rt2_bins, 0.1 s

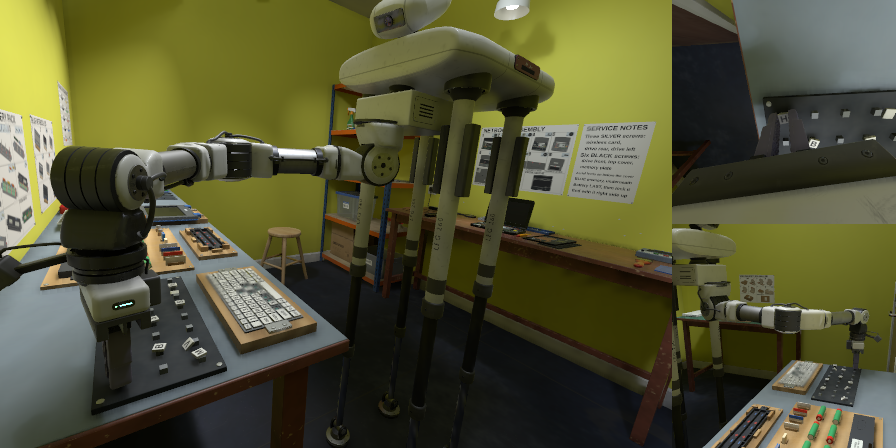R 808 206 21, 0 0 -100, 16 -99 0, 14. Base. Camera 803 602 284, -59 -78 -21, -81 59 8

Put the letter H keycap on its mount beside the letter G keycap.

0 128 128 129 128 128 128 232 128 128 128
